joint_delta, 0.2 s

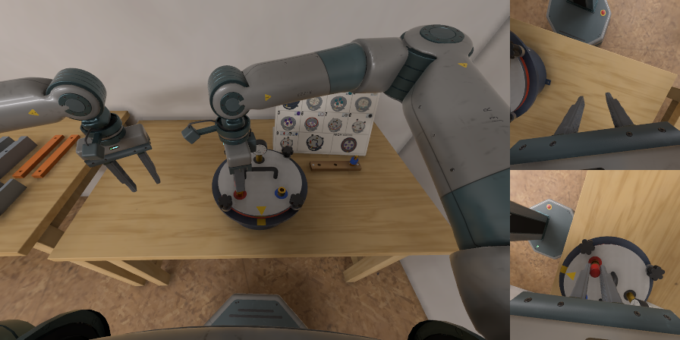R joints 101 10 -93 115 -81 84 -1, 444 55 188, 0 0 -100, 97 26 0, 23. L joints 102 66 -96 132 -83 90 -85, 444 322 182, 0 -1 -100, -48 88 0, 52. Torso joints 644. Base. Camera 133 4 605, 65 1 -76, 2 -100 0

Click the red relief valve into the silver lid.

R493501494502492497501478 B500500500
